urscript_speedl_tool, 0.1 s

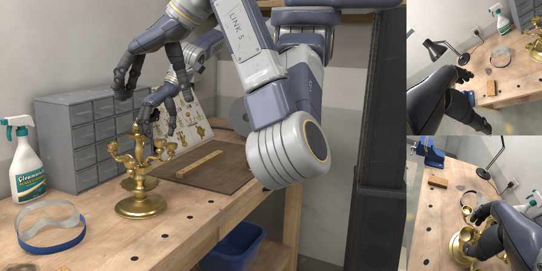R -118 291 1044, 5 98 -17, -89 -4 -46, 46, tips 15 16 124, 24 77 125, 6 77 125, -10 41 65, -22 40 58. L -82 123 694, 0 100 0, 96 0 -28, 96, tips 15 12 123, 21 -106 124, 4 -106 125, -13 -107 122, -28 -104 102. Base. Camera 536, 0 28 96, 100 0 0

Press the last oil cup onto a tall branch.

speedl(in_tool([0.000, 0.000, 0.000, 0.00, 0.00, 0.00]), a=5) # right
rq_move(133) # right
set_thumb([0.000, 0.000, 0.000]) # right
set_index([0.000, 0.000, 0.000]) # right
set_middle([0.000, 0.000, 0.000]) # right
set_ring([0.000, 0.000, 0.000]) # right
set_little([0.000, 0.000, 0.000]) # right
speedl(in_tool([0.000, 0.000, 0.000, 0.00, 0.00, 0.00]), a=5) # left
rq_move(0) # left
set_thumb([0.000, 0.000, 0.000]) # left
set_index([0.000, 0.000, 0.000]) # left
set_middle([0.000, 0.000, 0.000]) # left
set_ring([0.000, 0.000, 0.000]) # left
set_little([0.000, 0.000, 0.000]) # left
set_base([0.000, 0.000, 0.00])
